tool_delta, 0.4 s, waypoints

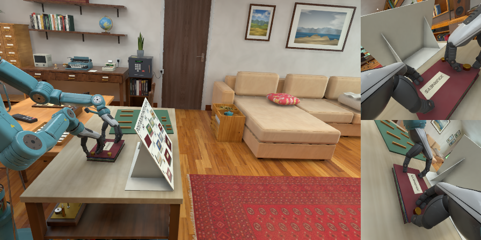R -383 547 947, 0 100 -1, 82 0 57, 27, tips 15 26 124, 24 68 126, 6 68 125. L -340 547 1081, -5 94 -34, -95 6 30, 56, tips 17 -12 124, 21 -83 125, 5 -83 125. Base. Camera 1388, 2 36 93, 100 -6 0

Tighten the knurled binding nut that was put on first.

R499499500500500405501t500500500i500500500m500500500 L499502506499500500503t498502500i500500500m500499500 B500500500
